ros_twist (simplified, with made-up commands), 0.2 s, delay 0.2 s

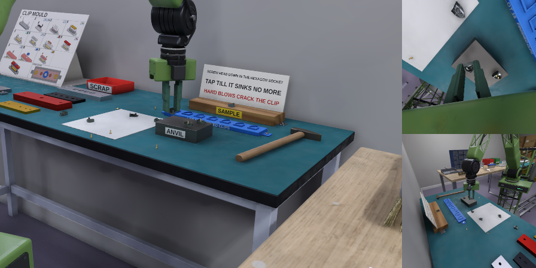R 786 -96 55, -1 0 -100, 70 -72 -1, 19. Camera -232 -471 338, 92 26 -30, 29 -96 5

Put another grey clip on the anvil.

twist: {linear: {x: 0.013, y: -0.097, z: -0.024}, angular: {x: -0.03, y: -0.02, z: 0.94}}
gripper: {position: 0.017}
